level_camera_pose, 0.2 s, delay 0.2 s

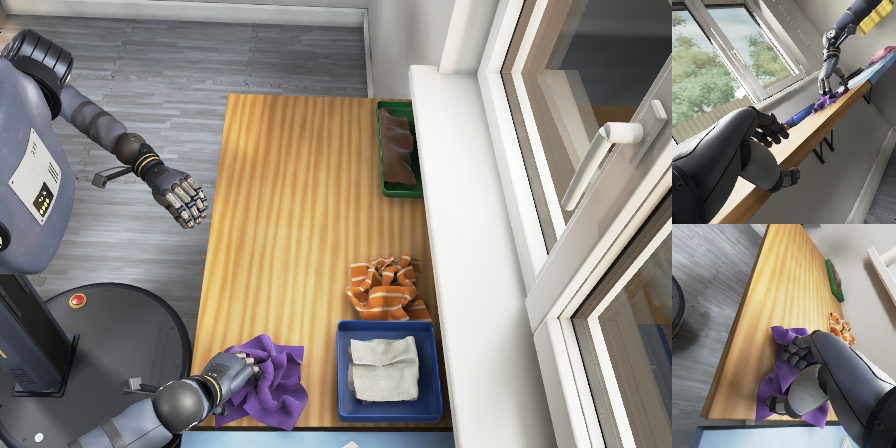R -131 1068 406, 17 98 -4, 29 -2 96, 55, tips 15 12 124, 21 82 125, 4 82 125, -12 83 122, -28 85 109. L -262 1067 778, 54 64 -54, -45 77 45, 44, tips 15 -17 124, 21 -76 125, 4 -76 125, -13 -77 121, -27 -79 109. Base. Camera 1846, 4 80 59, 100 -5 0
R467767351517598496529498596055t500500500i500500500m500500500r500500500l500500500 L435767444554564446455577545044t500500500i500500500m500500500r500500500l500500500 B500500500

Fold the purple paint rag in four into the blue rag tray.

R467767351517598496529498596056t500499500 L431769442555564446454577545045
